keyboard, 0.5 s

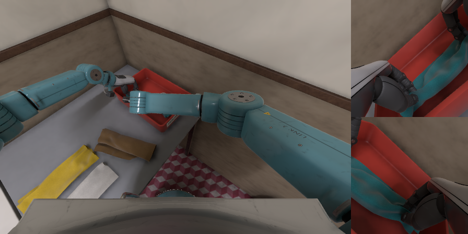R -61 520 374, 0 100 7, 58 -6 81, 1, tips 14 40 123, 21 55 125, 4 57 124. L -213 512 464, 7 100 1, -64 5 -77, 0, tips 16 -42 123, 21 -56 125, 4 -54 124. Base. Head 0 57. Camera 554, 0 84 54, 100 0 0

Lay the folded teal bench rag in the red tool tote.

R> a6 f5 s9 x1 L> d4 f13 w5
